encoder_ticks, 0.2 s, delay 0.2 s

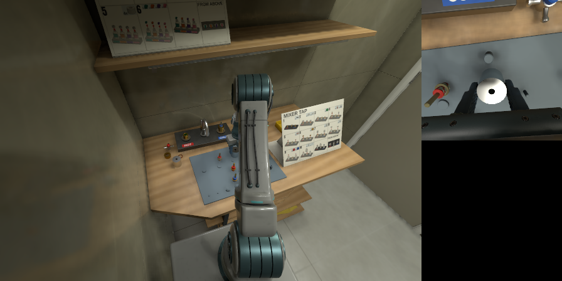R joints 17 47 -6 99 8 34 -27, 554 -188 48, 0 0 -100, 0 -100 0, 45. Torso joints 609. Base. Head -17 46. Camera 0 127 772, 67 -20 -72, -29 -96 0
2237,2584,1983,3179,2134,2436,1741,45,609,0,0,2048,1857,2571

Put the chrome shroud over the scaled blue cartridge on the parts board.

2237,2586,1983,3180,2135,2431,1741,62,609,0,0,2048,1857,2571
